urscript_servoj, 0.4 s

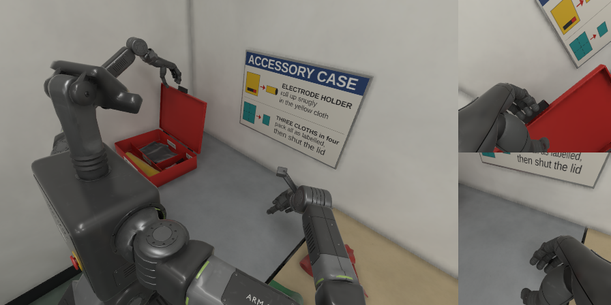R joints 86 79 -81 116 98 -52 40, 428 -250 993, -18 51 -84, 98 12 -14, 40, tips 15 20 124, 21 74 126, 4 74 125, -13 75 122, -28 77 109. L joints 119 64 -81 70 91 -75 -2, 558 463 1225, 19 -3 -98, -97 15 -19, 45, tips 15 -17 124, 21 -77 125, 4 -77 125, -12 -77 122, -28 -79 110. Torso joints 278. Base. Camera -89 -469 1559, 64 53 -55, 67 -74 5
servoj([1.5034, 1.3829, -1.4138, 2.0288, 1.7125, -0.9079, 0.7065]) # right
rq_move(149) # right
set_thumb([0.015, 0.020, 0.124]) # right
set_index([0.021, 0.074, 0.126]) # right
set_middle([0.004, 0.074, 0.125]) # right
set_ring([-0.013, 0.075, 0.122]) # right
set_little([-0.028, 0.077, 0.109]) # right
servoj([2.0708, 1.1199, -1.4195, 1.2268, 1.5953, -1.3165, -0.0270]) # left
rq_move(135) # left
set_thumb([0.015, -0.017, 0.124]) # left
set_index([0.021, -0.077, 0.125]) # left
set_middle([0.004, -0.077, 0.125]) # left
set_ring([-0.012, -0.077, 0.122]) # left
set_little([-0.028, -0.079, 0.110]) # left
set_torso([0.278])
set_base([0.000, 0.000, 0.0000])

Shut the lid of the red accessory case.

servoj([1.5022, 1.3825, -1.4147, 2.0282, 1.7122, -0.9068, 0.7058]) # right
rq_move(150) # right
set_thumb([0.015, 0.019, 0.124]) # right
set_little([-0.027, 0.076, 0.109]) # right
servoj([2.0378, 1.0194, -1.4413, 1.0886, 1.5119, -1.1940, 0.0304]) # left
rq_move(134) # left
set_base([0.000, 0.000, 0.0002])
